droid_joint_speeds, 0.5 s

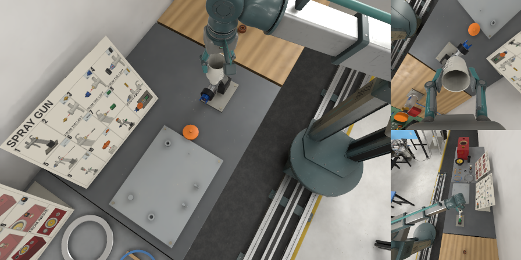R joints 70 103 140 140 0 -104 67, 294 -677 284, 0 0 -100, 69 -73 0, 53. Torso joints 655. Base. Camera 653 -533 856, -27 -16 -95, -51 86 0

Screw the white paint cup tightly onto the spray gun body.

[0.00, 0.00, 0.000, 0.000, -0.01, 0.00, 1.95, 0.55, 0.000, 0.000, 0.000, 0.000]
